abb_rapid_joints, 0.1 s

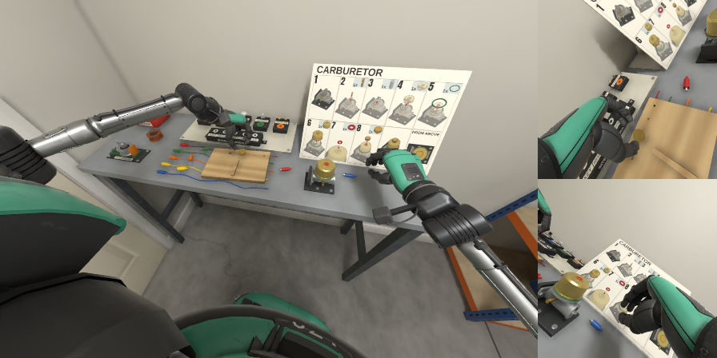R joints 15 44 -31 125 4 -33 40, 523 -97 106, 60 27 -75, 68 32 66, 8, tips 15 35 124, 21 58 125, 4 58 125, -12 59 122, -28 61 110. L joints 61 73 -62 102 75 -50 7, 537 317 71, 2 0 -100, -93 37 -1, 36, tips 15 -21 124, 24 -72 125, 6 -72 125, -10 -40 66, -21 -39 60. Torso joints 277. Base. Head 21 45. Camera 114 30 467, 59 26 -77, 36 -93 -3
T_ROB_R: MoveAbsJ [15.5,44.4,-30.8,124.6,3.6,-32.7,40.1], vmax, fine, tool0;
T_ROB_R: g_MoveTo 7.6;
T_ROB_R: Set_thumb [14.8,35.4,124.5];
T_ROB_R: Set_index [20.9,58.3,125.3];
T_ROB_R: Set_middle [4.1,57.9,125.2];
T_ROB_R: Set_ring [-12.5,58.7,121.8];
T_ROB_R: Set_little [-27.6,60.7,109.5];
T_ROB_L: MoveAbsJ [61.2,72.5,-62.1,101.7,74.9,-49.7,7.0], vmax, fine, tool0;
T_ROB_L: g_MoveTo 35.9;
T_ROB_L: Set_thumb [15.0,-21.4,124.3];
T_ROB_L: Set_index [23.8,-72.2,125.4];
T_ROB_L: Set_middle [6.2,-72.5,125.3];
T_ROB_L: Set_ring [-9.7,-40.2,65.8];
T_ROB_L: Set_little [-21.4,-39.4,59.6];
Set_torso [276.9];
Set_base [0.0,0.0,0.0];
Set_head [21.5,45.3];

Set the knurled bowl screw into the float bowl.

T_ROB_R: g_MoveTo 8.0;
T_ROB_R: Set_thumb [14.7,35.6,124.6];
T_ROB_R: Set_index [21.4,58.4,125.1];
T_ROB_R: Set_middle [4.1,57.7,125.0];
T_ROB_R: Set_ring [-12.5,58.6,121.9];
T_ROB_L: MoveAbsJ [60.7,72.4,-62.3,101.4,74.7,-49.0,6.8], vmax, fine, tool0;
T_ROB_L: g_MoveTo 35.8;
T_ROB_L: Set_thumb [15.1,-21.2,124.8];
T_ROB_L: Set_index [23.7,-71.9,125.8];
T_ROB_L: Set_middle [6.1,-71.9,125.8];
T_ROB_L: Set_ring [-9.9,-40.2,65.2];
T_ROB_L: Set_little [-21.2,-39.4,59.7];
Set_base [0.1,-0.1,0.0];
